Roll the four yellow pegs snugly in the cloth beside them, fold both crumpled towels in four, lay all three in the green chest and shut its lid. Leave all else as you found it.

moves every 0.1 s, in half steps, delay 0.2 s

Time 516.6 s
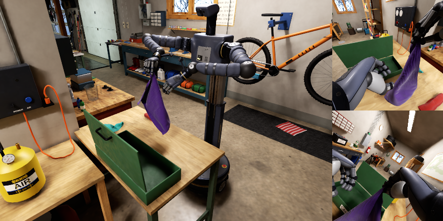C528 R477596572484582445465443426000t515542625i522551626m504550625r487547622l472549609e462558691 L502619557462582543579505561027t515475625i521432626m504432625r487433621l473430609e615578520

L508492495t500501500i500499500m500499500r500499500l500499500
L517486488502498502500t500503500i500496500m500496500r500496500l500496500
L530478477505494506500t500504500
L541478467507492505500i500497500m500497500r500497500l500497500
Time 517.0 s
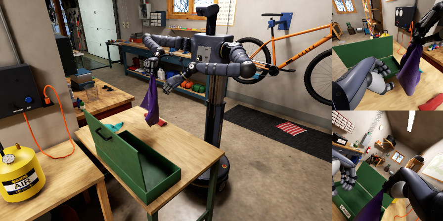C528 R477597572484582445465443426000t515542625i522551626m504550625r487547622l472549609e462558691 L504617556461582543579505562029t515475625i521431625m504431625r487431622l472429609e617578519

L544492465511492505500t500504500i500497500m500497500r500497500l500497500
R502498500 L545512467513490507500i500497500m500497500r500497500l500497500e565500505
L543538469515490508500t500504500i500497500m500496500r500496500l500497500
L539560472519490508500t500503500i500497500r500497500l500497500
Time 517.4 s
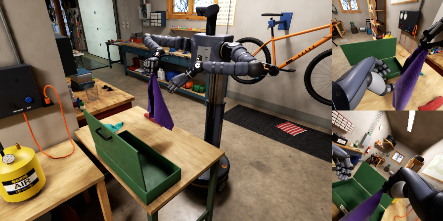C528 R477596572484582445465443426000t515542625i522551626m504550625r487547622l472549609e462558691 L511615550456577545575504566037t515479625i521427625m504428625r487427622l472425609e630577520

L533576474519490506500t500503500i500497500m500497500r500497500l500497500
L526580479517490506500t500503500i500497500r500497500l500497500
L517578488515490506500m500498500r500498500
L508574495513492505500
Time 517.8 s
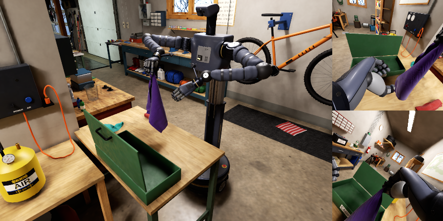C528 R477596572484582445465443426000t515542625i522551626m504550625r487547622l472549609e462558691 L519628544448569551570499572044t515483625i521424625m504424625r487423622l472421609e640584523

L502572500510494503500
L500570502508494503500
L500572502506494501500
L500572502506494501500
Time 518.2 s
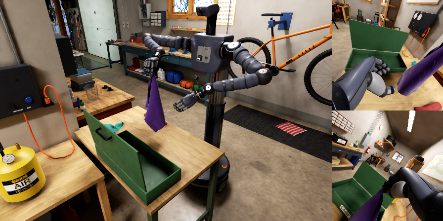C528 R477596572484582445465443426000t515542625i522551626m504550625r487547622l472549609e462558691 L520646543442561554565494576047t515484625i521422625m504422625r487422622l472420609e641595526

L500574500506494501500
L498574502506494501500
L498570504506494501500
L498564504504496502500
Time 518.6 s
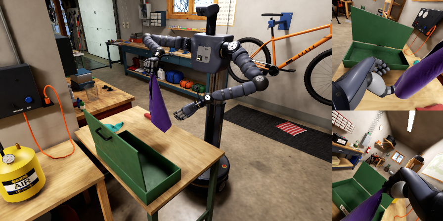C528 R477596572484582445465443426000t515542625i522551626m504550625r487547622l472549609e462558691 L520660543440558555563491578047t515484625i521422625m504422625r487422622l472420609e640606530

L498548502502496502500
L498528500502498502500
L500512500
L500504500
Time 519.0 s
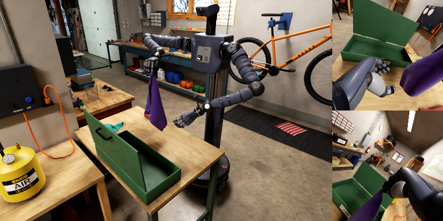C528 R477596572484582445465443426000t515542625i522551626m504550625r487547622l472549609e462558691 L520672544438556555560490579047t515484625i521422625m504422625r487422622l472420609e639614535

hold
hold
hold
hold
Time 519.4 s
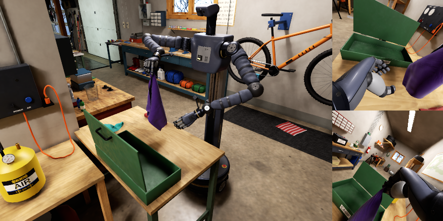C528 R477596572484582445465443426000t515542625i522551626m504550625r487547622l472549609e462558691 L520673544438555555560489579047t515484625i521422625m504422625r487422622l472420609e638615535

hold
hold
hold
hold
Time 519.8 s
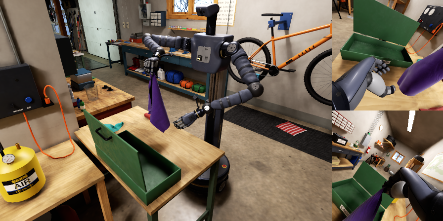C528 R477596572484582445465443426000t515542625i522551626m504550625r487547622l472549609e462558691 L520673544438555555560489579047t515484625i521422625m504422625r487422622l472420609e638615535

hold
hold
hold
hold
